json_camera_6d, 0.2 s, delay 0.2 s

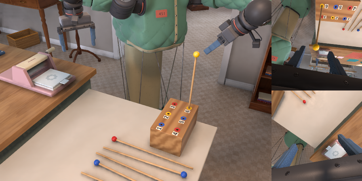R -228 -182 1049, 1 82 57, -90 25 -36, 110. L 287 -162 991, -52 42 74, -60 44 -67, 61. Camera 1635, -1 -82 -57
{"right": {"position": [-0.228, -0.182, 1.049], "rotation": [0.437, 0.508, -0.742, -0.899, 0.254, -0.356], "gripper": 0.110}, "left": {"position": [0.287, -0.162, 0.991], "rotation": [0.608, 0.793, -0.024, -0.600, 0.439, -0.669], "gripper": 0.061}}

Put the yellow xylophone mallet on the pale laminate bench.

{"right": {"position": [-0.228, -0.181, 1.049], "rotation": [0.437, 0.507, -0.743, -0.899, 0.253, -0.357], "gripper": 0.110}, "left": {"position": [0.279, -0.163, 0.999], "rotation": [0.594, 0.801, 0.073, -0.558, 0.476, -0.680], "gripper": 0.061}}
